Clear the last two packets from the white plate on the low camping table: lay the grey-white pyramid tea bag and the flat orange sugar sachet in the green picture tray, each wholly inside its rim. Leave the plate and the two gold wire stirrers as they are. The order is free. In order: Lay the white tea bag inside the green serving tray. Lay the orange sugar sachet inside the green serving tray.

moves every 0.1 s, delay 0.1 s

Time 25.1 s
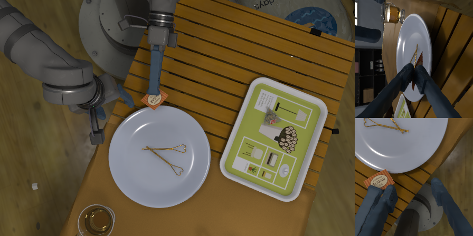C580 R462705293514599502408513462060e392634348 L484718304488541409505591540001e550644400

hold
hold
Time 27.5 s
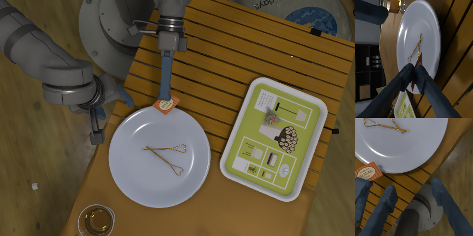C580 R462705293514599502408513462060e392634348 L496716298493546412503589546001e559640397

L563495468511491501500e529478481
L564498468512490501500
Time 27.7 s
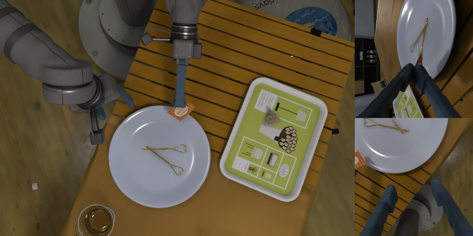C580 R462705293514599502408513462060e392634348 L506715293496551414500586551001e564636394

L564500468513490501500
L565501468513490501500
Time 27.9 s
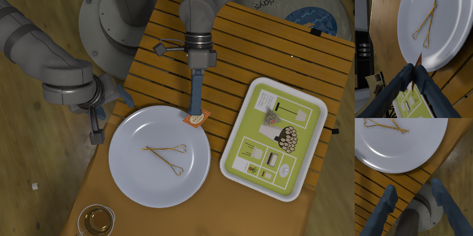C580 R462705293513599502408513462060e392634348 L516715288500557418497582557001e567633391

R502502501499500500506 L565501468513490501500
R512511507495504501500 L564500469513490501500
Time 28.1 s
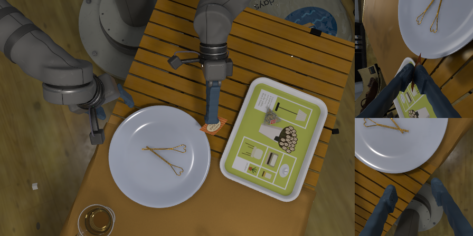C580 R462705293513599502408513462060e392634348 L527715283504562422493578562001e570629387

R523522515491509502512 L564500469513490500500
R533530521488513503500 L564501469513490501500
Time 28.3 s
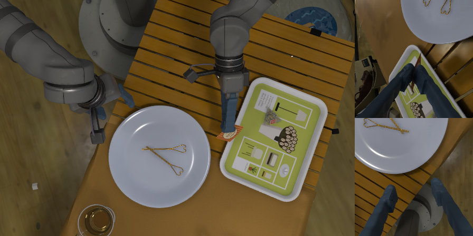C580 R464707294513599499407512464067e394635350 L537715278508568427489574567001e573625382

R536533524486515503506e524516525 L562503470513490501500e503473463
R537534524485515503500 L552511474511491501500
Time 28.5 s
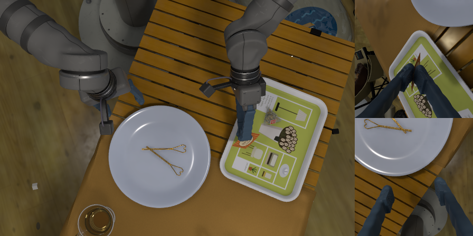C580 R469712297511599492405508470076e398638354 L547716273512573432485569571001e573621377

R536534523485514503500 L539520480509493501500
R530535518488512502500 L523526489509496501500
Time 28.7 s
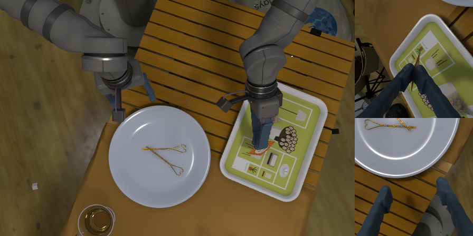C580 R475718301507598483402504478078e403640358 L556718269515577438481564574001e572619371

R522534512491509502500 L511528497511498502500
R513534505 L503524505515499503500
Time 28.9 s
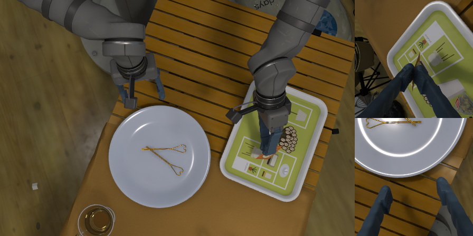C580 R480724304505597477401501485078e408641361 L559722267515580442479560577001e568619367

R507530500497502500503 L499519509518499504528
R502521498 L498511507515500504500
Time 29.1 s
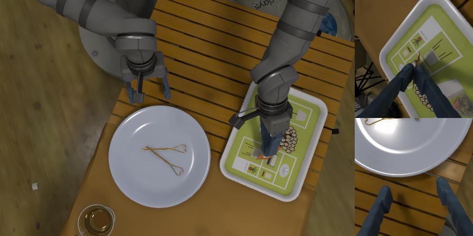C580 R482729305503596474401500487078e412641362 L560726268514584448478554581001e565618363

R501511498
hold
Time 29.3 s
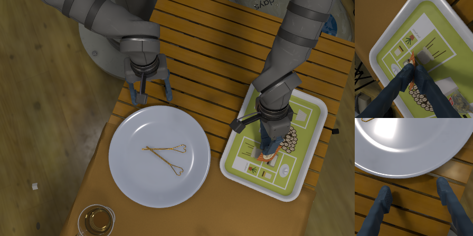C580 R482732304503596473401500488081e413641362 L560728269512589455477546586001e564617361

L499500501
hold
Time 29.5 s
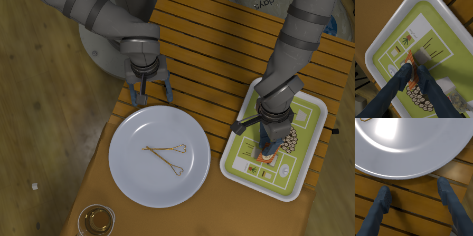C580 R482733304503596473401500488081e413641362 L559728269511590457477544587031e563616360

L500499502
L498498508
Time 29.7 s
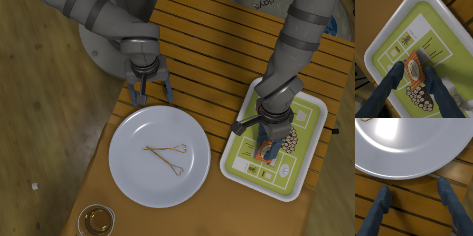C580 R482733304504596473401500487081e413641362 L559728269511590458477544587034e564616360

L496494515500500500505
L494486522
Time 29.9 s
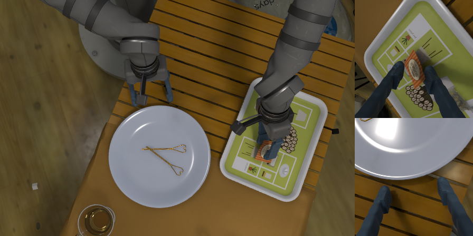C580 R482733304504596473401500487081e413641362 L559728271511590458477544587038e566616362

L494475526500500500510
L493462527
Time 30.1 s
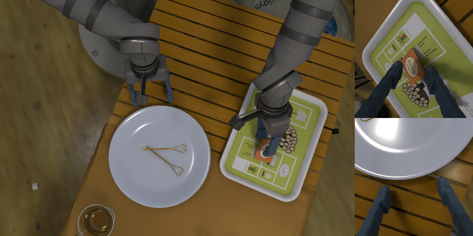C580 R482733304504596473401500487081e413641362 L558726274512590458477544587044e571615366

L493451527500500500511e543474523
L493443526
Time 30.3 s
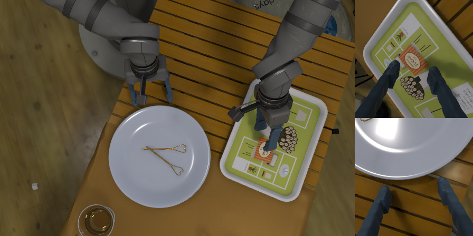C580 R482733304504596473401500487081e413641362 L557720279512590457477544587054e578611370

L493443525
L495458518
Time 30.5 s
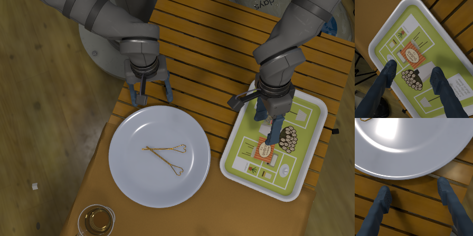C580 R482733304504596473401500487081e413641362 L556710283512590457477544586060e585606373

hold
L499491504
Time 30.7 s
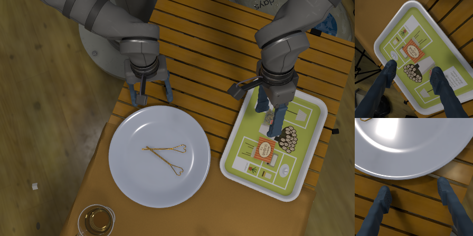C580 R482733304504596473401500487081e413641362 L555703286512590457477545586060e587604375

hold
hold
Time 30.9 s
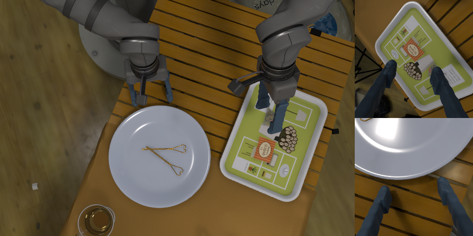C580 R482733304504596473401500487081e413641362 L555702286512590457477544587060e588604375

hold
R501500495
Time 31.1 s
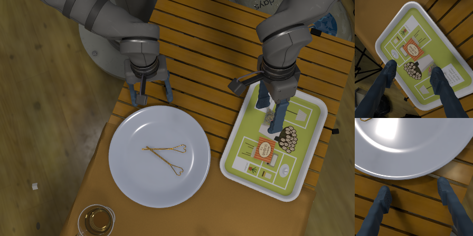C580 R482733304504596473401500487081e413641362 L555702286512590457477544587060e588603375

R501500490
R501500485
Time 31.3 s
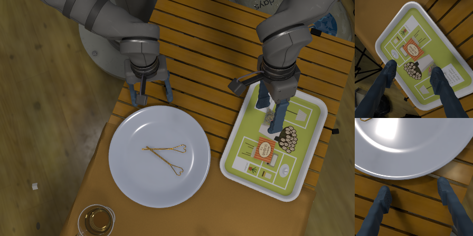C580 R482733304504596473401500487081e413640361 L555702286512590458477544587060e588603375

R501500484
R501500482
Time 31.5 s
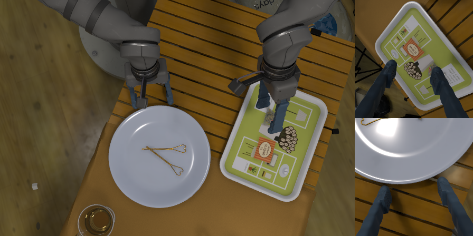C580 R482733301503596473401500487081e415639360 L555702286512590458477544587060e588603375

R501500481
R500500480
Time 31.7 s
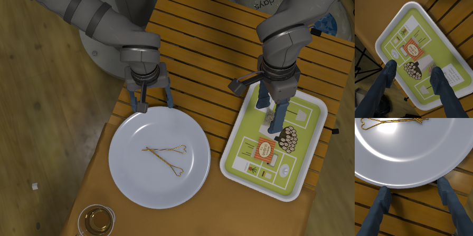C580 R483733298504596473401500487081e416638358 L555702286512590458477544587060e588603375

R500500481
R500499483
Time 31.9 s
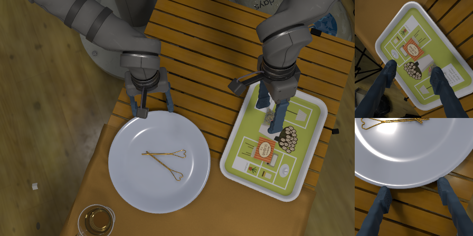C580 R483733295503596473401500487081e418637356 L555702286512590458477544587060e588603375

R501499486
R501499490
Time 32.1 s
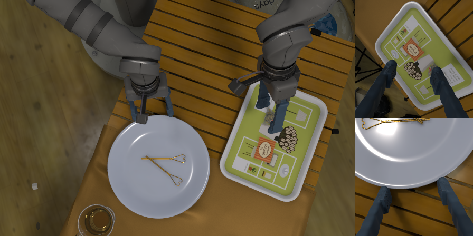C580 R483733293504596473401500487081e419635355 L555702286512590458477544587060e588603375

R500500495
R499498506e492503501
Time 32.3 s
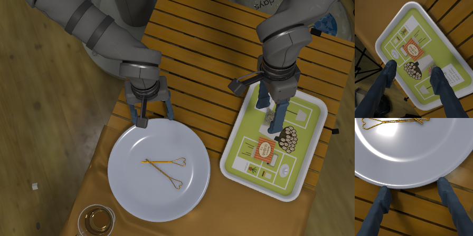C580 R483733291504596473401500487081e420635354 L555702286512590458477544587060e588603375

R497492516
R493481523
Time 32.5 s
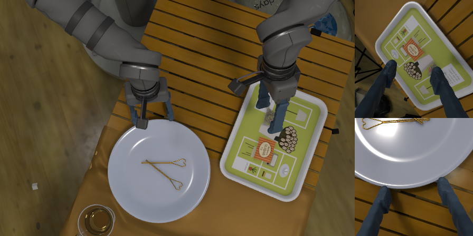C580 R483733292504596473401500487081e418636355 L555702286512590458477544587060e588603375

R490468525
R486457523
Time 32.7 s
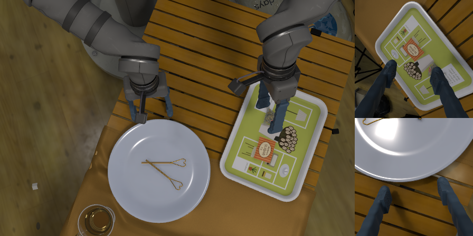C580 R482729296504596473401500487081e412639357 L555702286511590458477544587060e588603375

R484451523e465512516
R483448522e469510515
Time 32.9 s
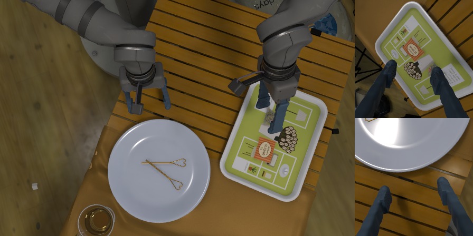C580 R480722300504596473401501487081e406641360 L555702286511590458477544587060e588603375

R484450520e475508514
R488463514e485505510
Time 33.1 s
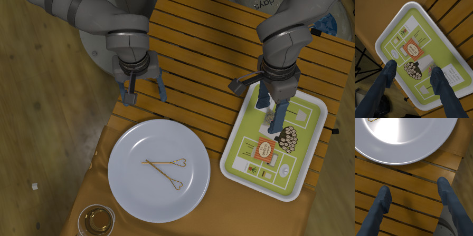C580 R477714303504596473401501487081e401642363 L555702286511590458477544587060e588603375

Re493502505
hold
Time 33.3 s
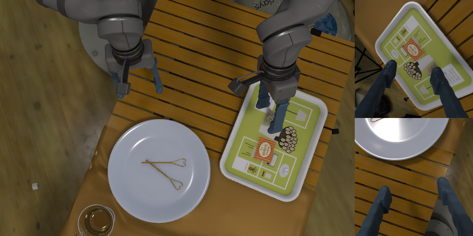C580 R475708306504596473401501487081e399643364 L555702286511590458477544587060e588603375

hold
hold
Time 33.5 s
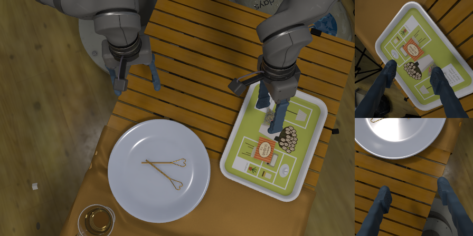C580 R475707306504596473401500487081e399643364 L555702286511590458477544587060e588603375

hold
hold
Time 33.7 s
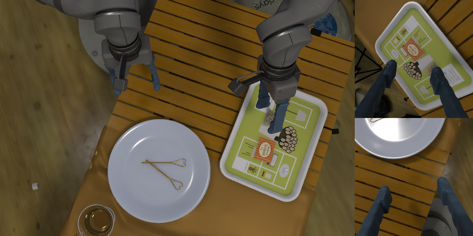C580 R475707306504596473401500487081e399643364 L555702286512590458477544587060e588603375

hold
hold
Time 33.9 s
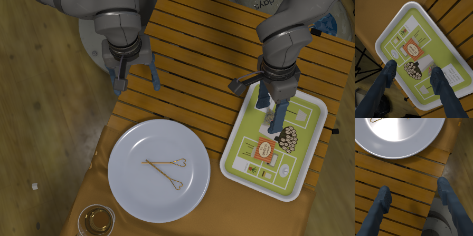C580 R475707306504596473401500487081e399643364 L555702286512590458477544587060e588603375

hold
hold
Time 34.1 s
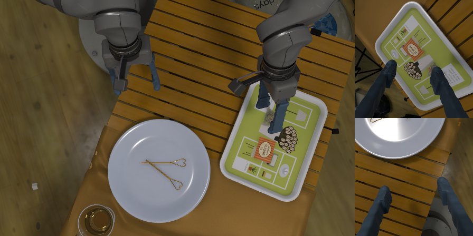C580 R475707306504596473401500487081e399643364 L555702286512590458477544587060e588603375

hold
hold
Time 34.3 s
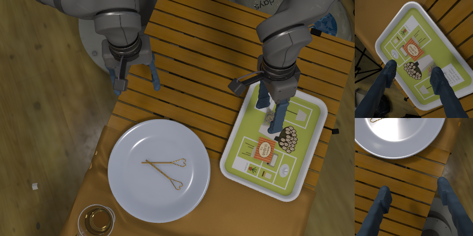C580 R475707306504596473401500487081e399643364 L555702286512590458477544587060e588603375

done
